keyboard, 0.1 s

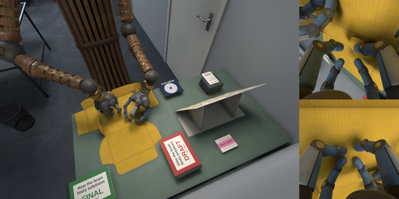R -256 830 512, 22 97 10, 91 -17 -37, 32, tips 0 -21 172, 30 0 178, 0 30 178, -21 -1 173. L -128 804 438, -45 70 -56, 12 67 73, 41, tips 0 29 178, 32 0 179, 0 -32 179, -32 0 179. Base. Camera 849, -2 81 58, 100 2 0

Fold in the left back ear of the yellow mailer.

R> z7 thumb 0 1 0 index -2 0 0 middle 0 -2 -1 ring 1 0 0 L> d4 r13 w1 i1 l3 x8 thumb 0 -1 0
